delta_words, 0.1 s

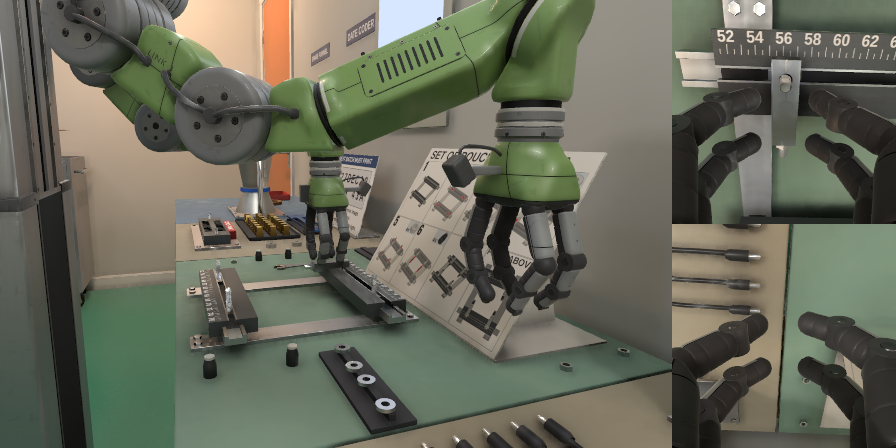R 181 145 430, 0 100 0, -41 0 91, 20, tips 18 -18 146, 18 18 146, -18 18 147, -18 -18 147. L -16 208 830, 2 100 1, 34 0 -94, 32, tips 18 24 147, 18 -24 146, -18 -25 146, -18 24 147. Base. Camera 273, 0 18 98, 100 -1 0

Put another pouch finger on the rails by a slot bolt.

R right 0 tipaway 0t500500500i500500500m500499500r500500500 L right 1 up 28 away 1 ccw 6 open 1t500500500i500500500m500500500r500500500 B500500500
